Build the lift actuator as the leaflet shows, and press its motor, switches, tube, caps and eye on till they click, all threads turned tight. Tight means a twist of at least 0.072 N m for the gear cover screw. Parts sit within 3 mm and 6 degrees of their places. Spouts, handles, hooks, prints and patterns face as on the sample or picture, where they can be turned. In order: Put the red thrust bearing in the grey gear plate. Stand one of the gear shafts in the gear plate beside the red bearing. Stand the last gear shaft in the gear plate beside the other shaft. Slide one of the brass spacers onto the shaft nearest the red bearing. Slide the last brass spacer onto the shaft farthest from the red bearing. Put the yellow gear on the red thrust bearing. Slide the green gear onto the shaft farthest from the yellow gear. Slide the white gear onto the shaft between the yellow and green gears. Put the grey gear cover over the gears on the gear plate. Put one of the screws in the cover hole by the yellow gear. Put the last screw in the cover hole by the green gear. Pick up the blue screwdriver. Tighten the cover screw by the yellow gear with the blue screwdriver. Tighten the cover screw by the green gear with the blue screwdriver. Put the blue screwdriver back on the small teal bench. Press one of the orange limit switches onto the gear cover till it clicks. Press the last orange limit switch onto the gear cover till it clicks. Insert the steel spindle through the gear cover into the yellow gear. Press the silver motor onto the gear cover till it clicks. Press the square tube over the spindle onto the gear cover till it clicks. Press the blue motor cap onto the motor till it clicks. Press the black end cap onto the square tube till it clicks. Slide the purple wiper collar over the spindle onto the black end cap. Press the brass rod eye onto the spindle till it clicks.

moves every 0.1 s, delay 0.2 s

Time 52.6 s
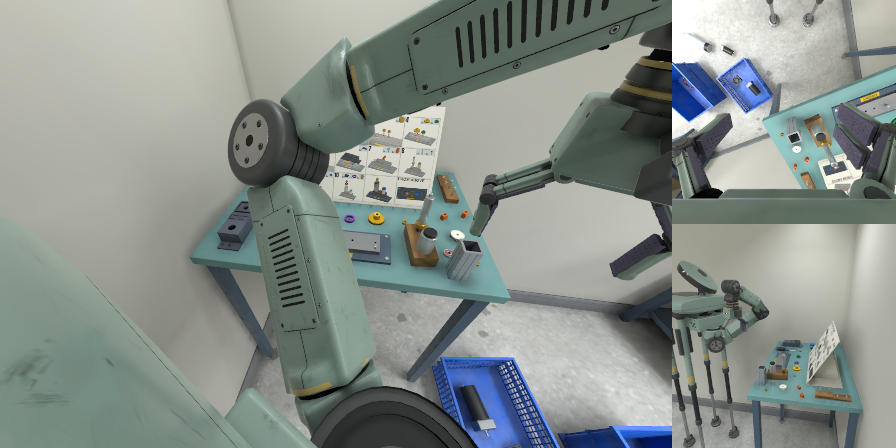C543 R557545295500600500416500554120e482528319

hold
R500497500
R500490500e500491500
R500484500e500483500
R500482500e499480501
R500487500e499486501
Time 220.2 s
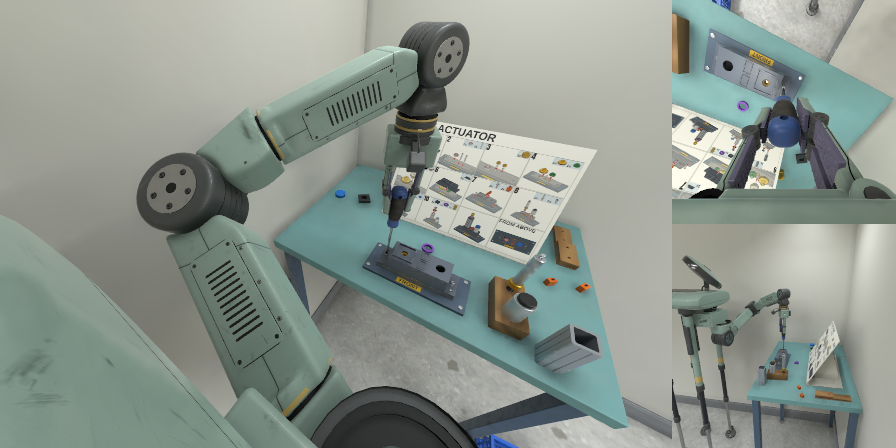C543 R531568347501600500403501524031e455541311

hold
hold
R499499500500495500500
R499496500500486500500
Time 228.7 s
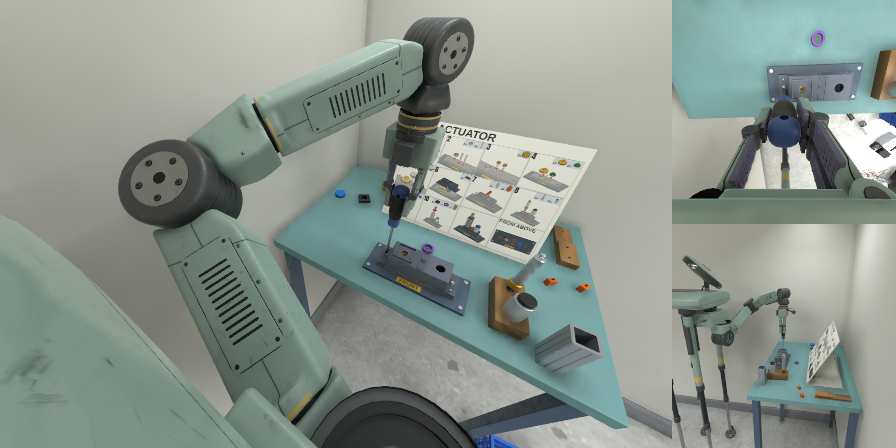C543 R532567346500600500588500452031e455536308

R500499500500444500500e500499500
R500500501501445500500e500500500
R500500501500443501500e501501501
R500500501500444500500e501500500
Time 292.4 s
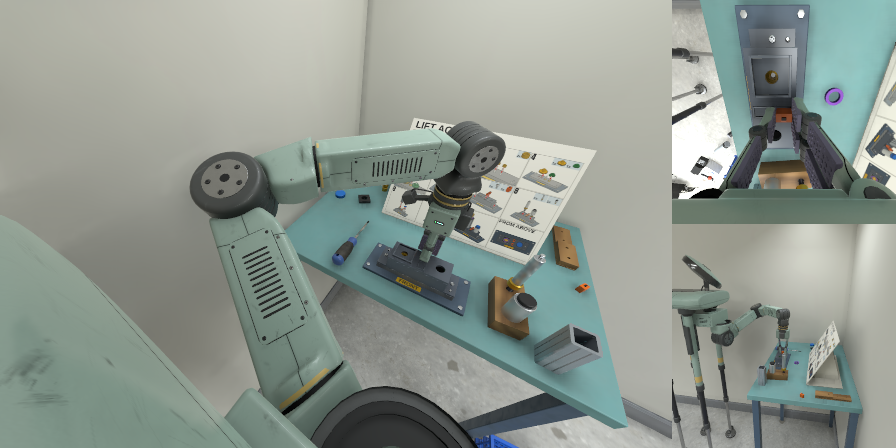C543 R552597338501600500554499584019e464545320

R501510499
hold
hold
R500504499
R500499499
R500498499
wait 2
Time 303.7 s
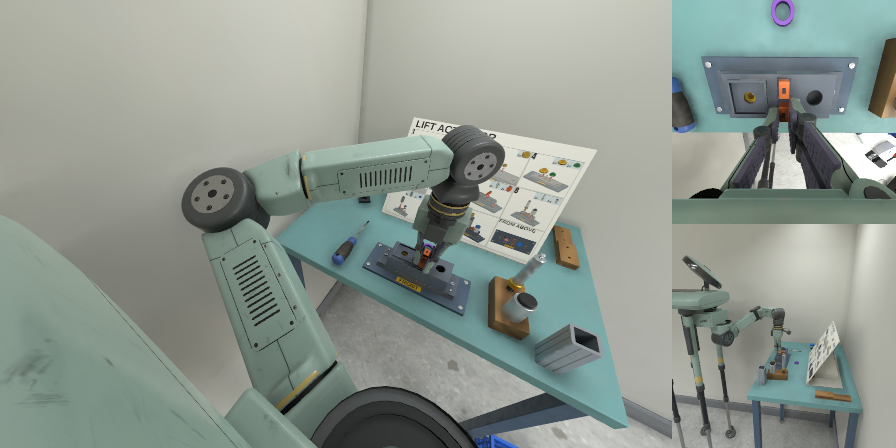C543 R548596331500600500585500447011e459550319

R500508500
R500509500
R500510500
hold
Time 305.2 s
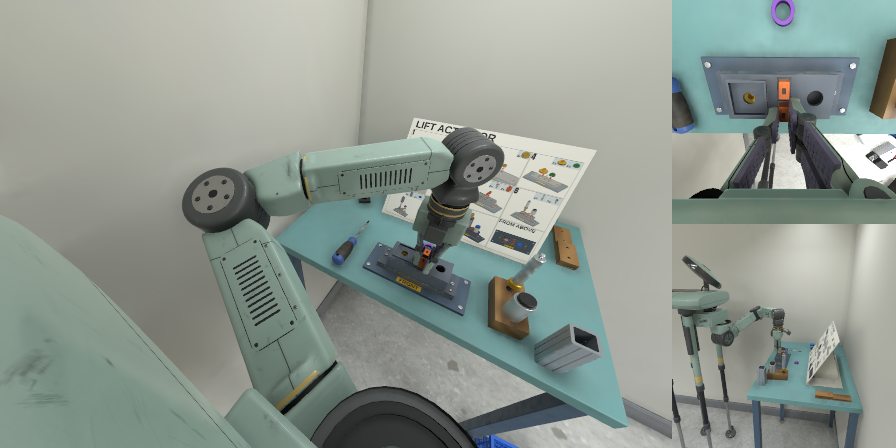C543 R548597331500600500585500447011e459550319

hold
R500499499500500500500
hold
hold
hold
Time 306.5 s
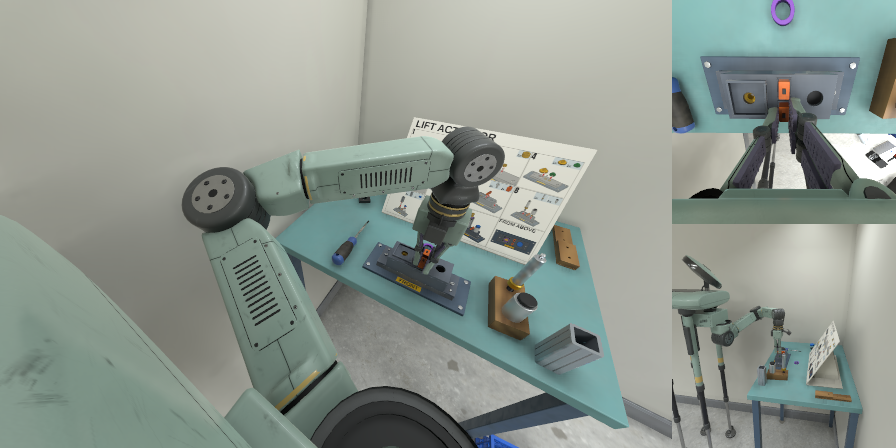C543 R548597331500600500585500447014e459550319

hold
hold
R501486500
R504473499
R518467496
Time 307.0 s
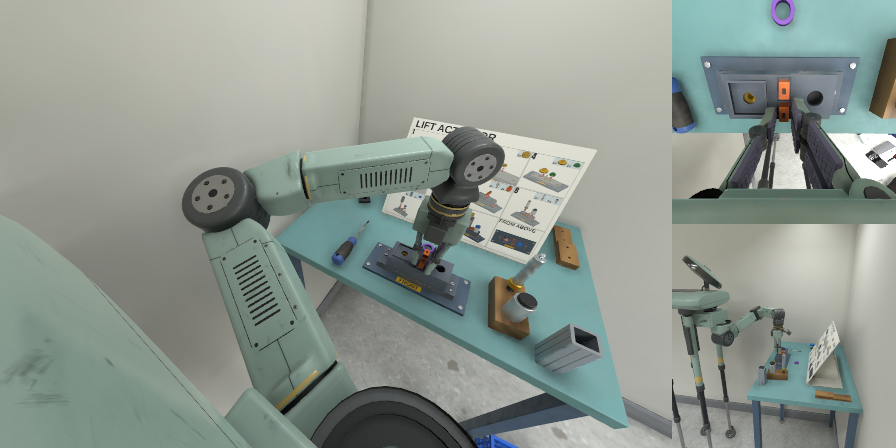C543 R548596331500600500585500447019e459550319

R533471494
R545475492
R549479491
R552480490
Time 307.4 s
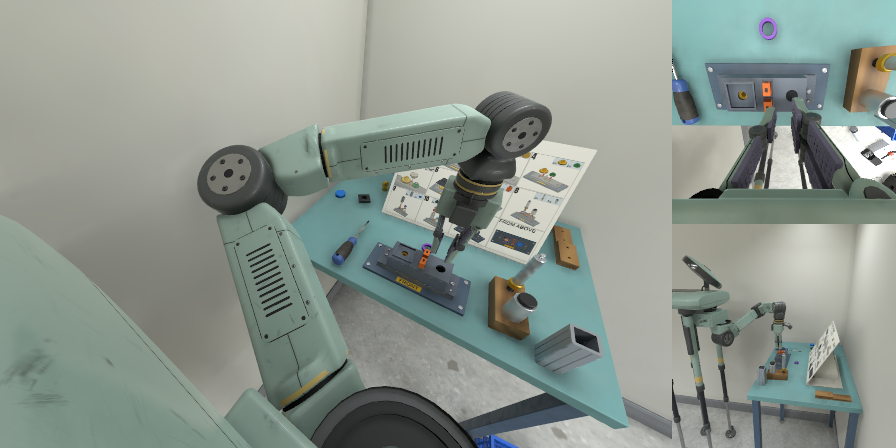C543 R557584329500600500585500447019e467543320

R552481490
R551482490e552494510
R549482490e553503511
R545484491e548501506
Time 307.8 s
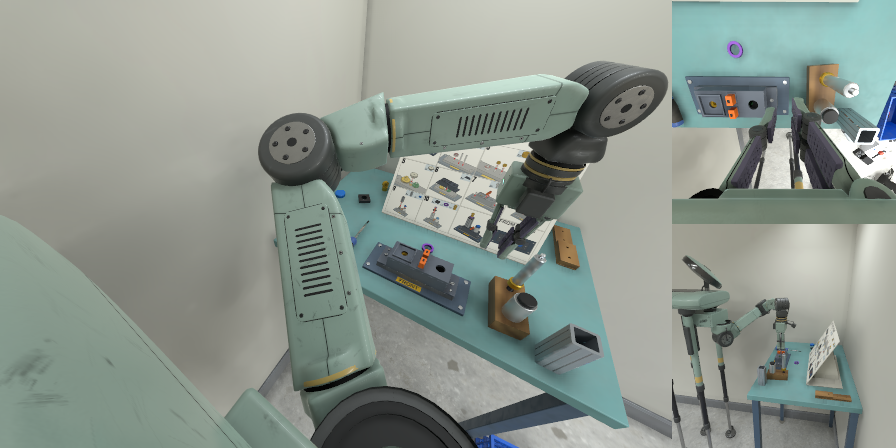C543 R578575325499600500585500447019e488534324

R536488493
R524498495
R512508498
R505509500
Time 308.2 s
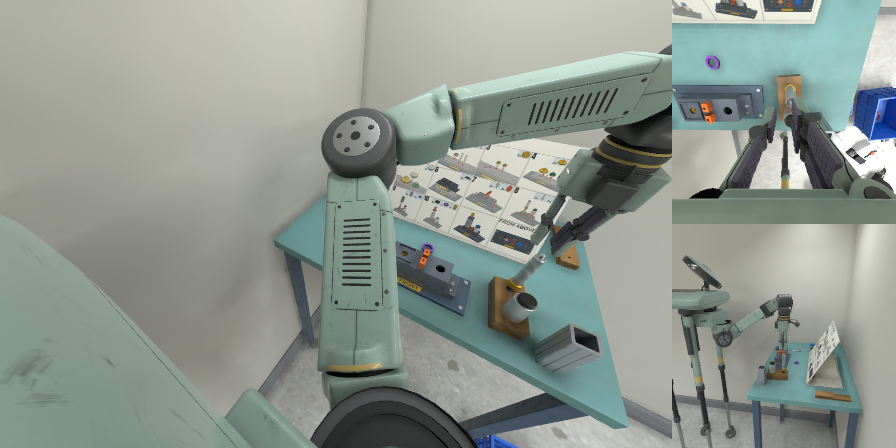C543 R596569321499600500585500447019e508533327

hold
hold
hold
hold
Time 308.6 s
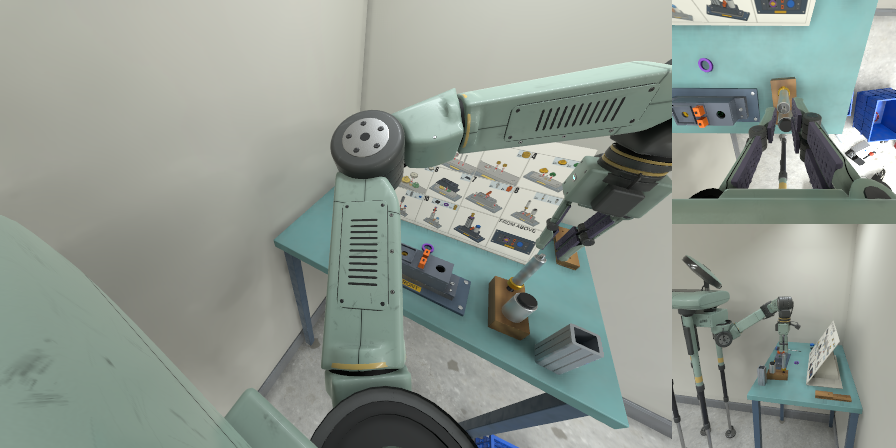C543 R598572321500600500585500447019e511534327

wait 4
R499510500500500500515
R499520499
R499527500
R499529499
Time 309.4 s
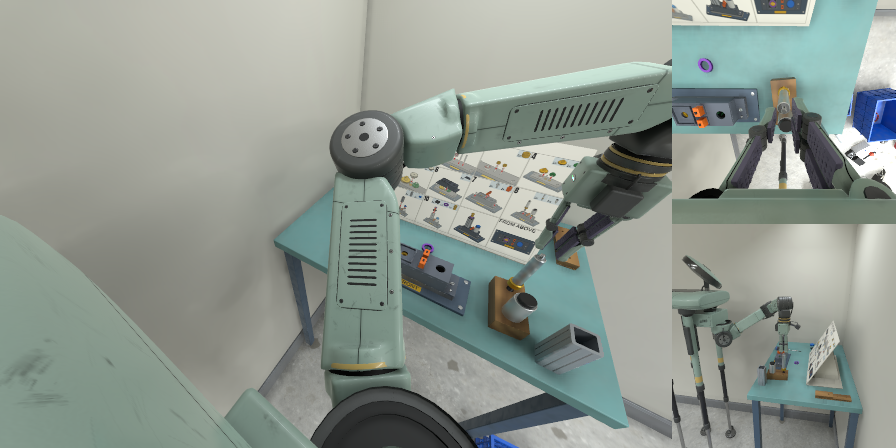C543 R598573321500600500585500447021e510535327

R499531500
R500528500
R500525500
R500519500
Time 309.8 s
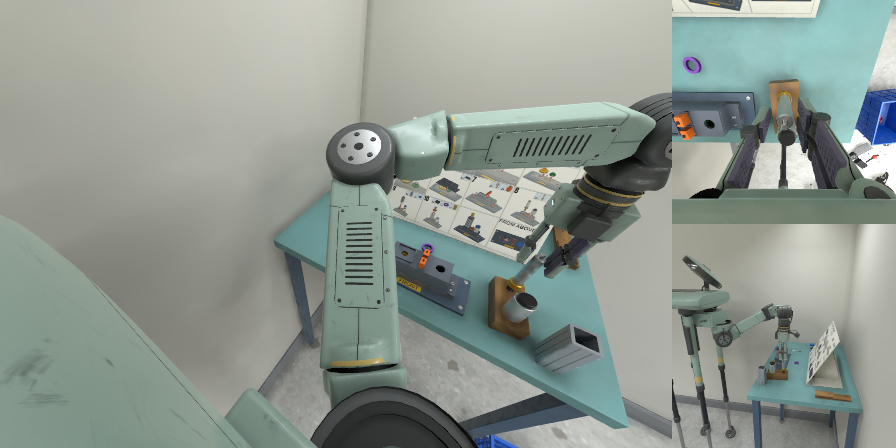C543 R597585320500600500585500447034e509539329

R500510500
R500503500
hold
hold
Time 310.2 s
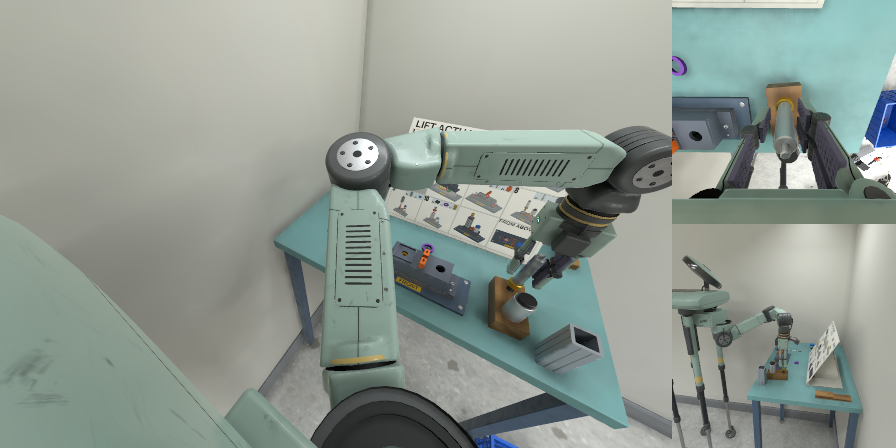C543 R597593321500600500585500447034e508543331

R500500500500500500466
R500500499
hold
hold
hold
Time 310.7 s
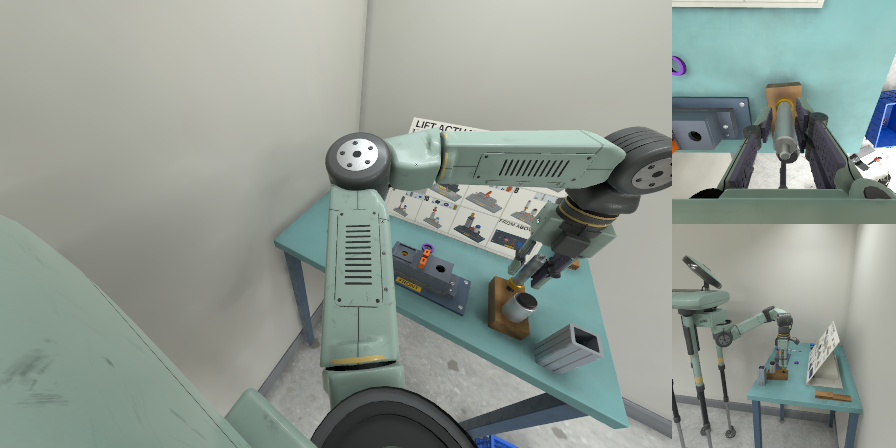C543 R597593320500600500585500447026e508543331

hold
hold
hold
hold
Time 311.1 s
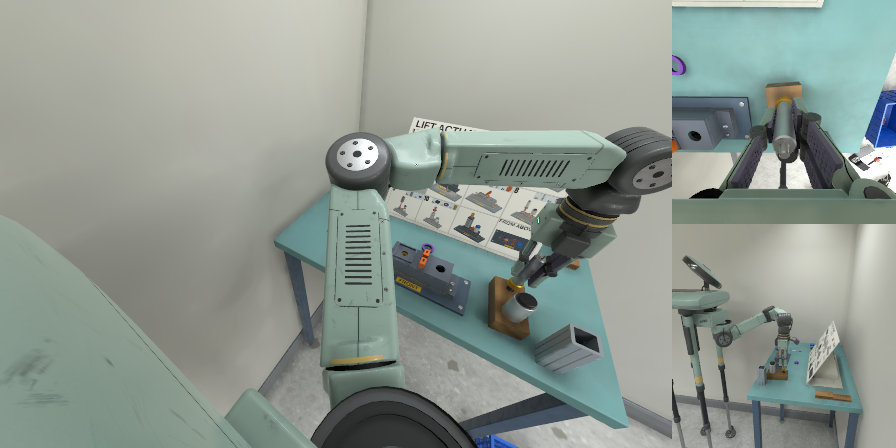C543 R597593320500600500585500447018e508543331

hold
R500488500
R500474500
R500459500
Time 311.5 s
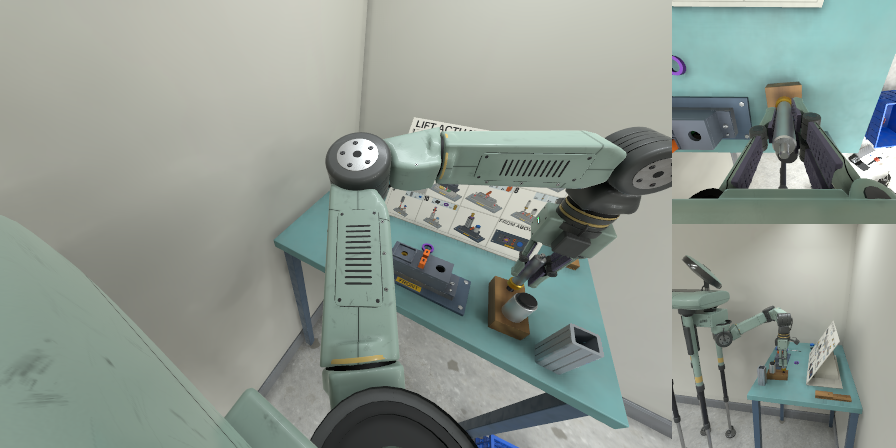C543 R597593320500600500585500447018e508543331

R499449501
R491447503
R482450506e490484491
R467464511
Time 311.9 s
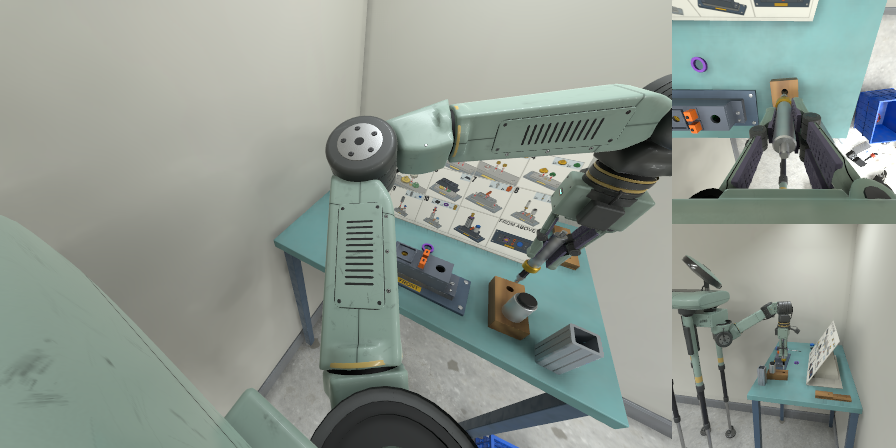C543 R597575321500600500585500447018e509536328

R456480516
R449495518
R448505518
R446512518
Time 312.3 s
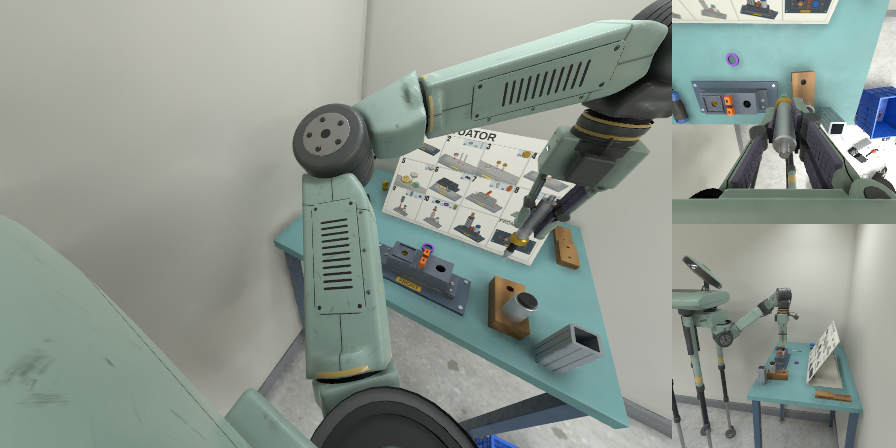C543 R582562326501600500585500447018e499532325

R446513519
R448512518
R450511517e456513486
R454510516e459505481
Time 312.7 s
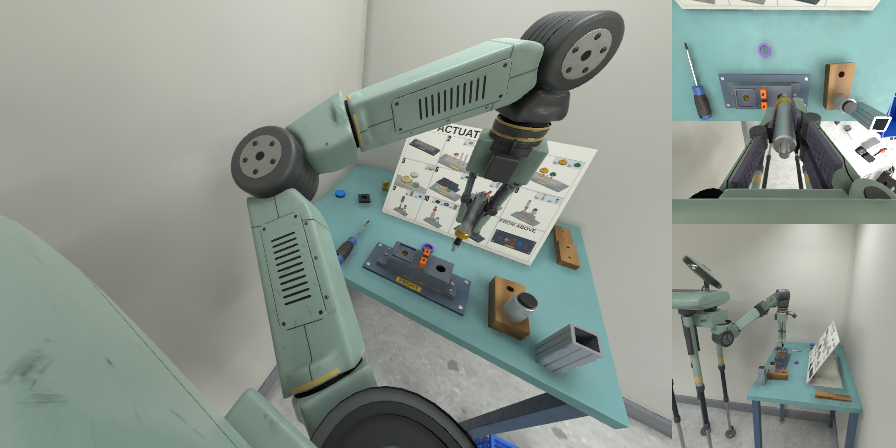C543 R560566333501600500585499447018e479538323

R461509513e467504482
R475512509
R488516505
R497511502
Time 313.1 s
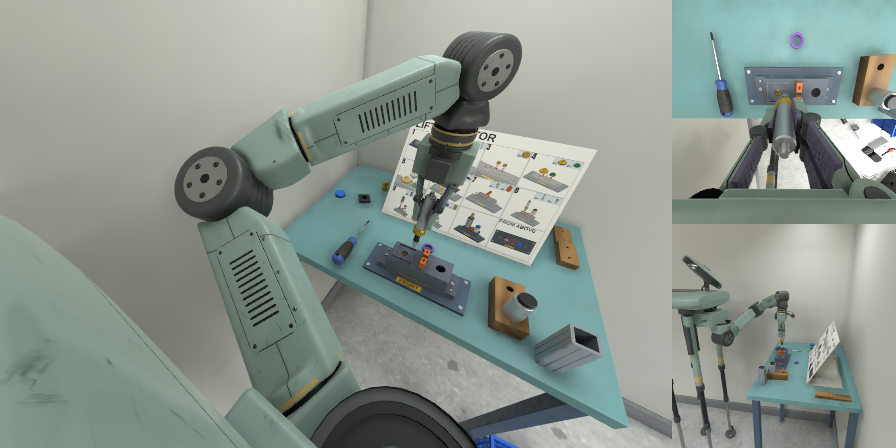C543 R544570339501600500585500447018e462542317

hold
hold
hold
hold
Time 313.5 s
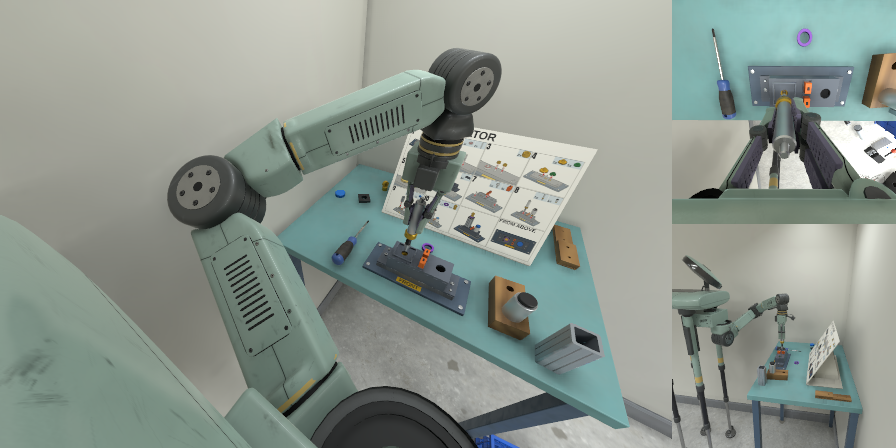C543 R541575340500600500585500447018e459544316

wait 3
R500500500
R500502500
R500504500
R500505500
R500505500
R500505500
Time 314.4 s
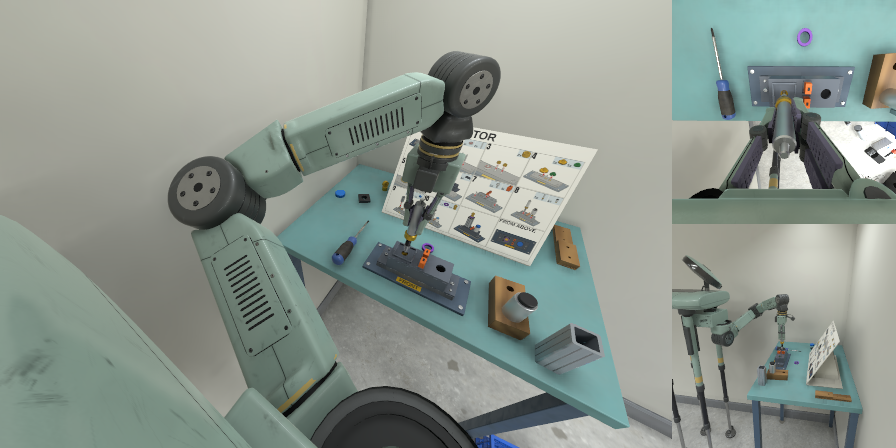C543 R541576340500600500585500447018e459545316

R500505500
R500505500
R500505500
R500505500e496496496
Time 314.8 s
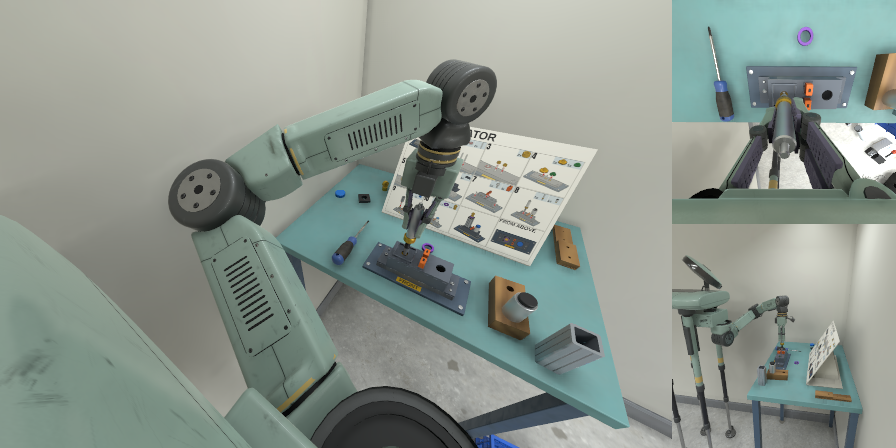C543 R541578340500600500585500447018e459546316

R500505500e496492494
R500506500e496492494
R500500500e500502501
hold
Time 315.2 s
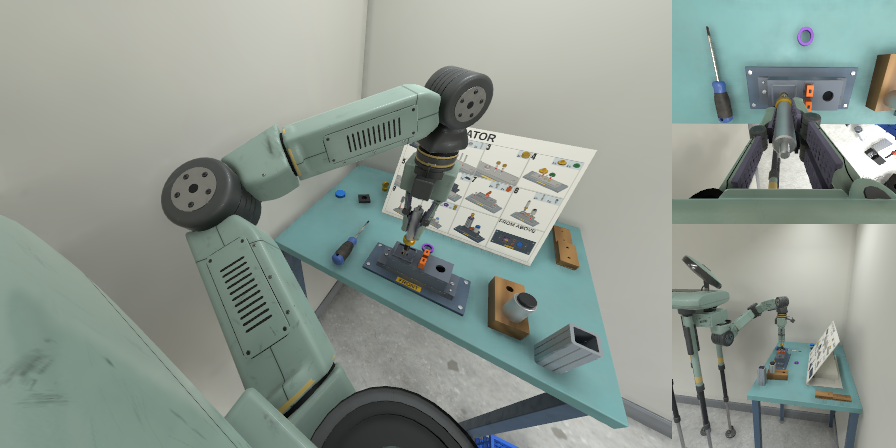C543 R541579340500600500585500447018e458545315

R500500501500500500500
hold
hold
hold
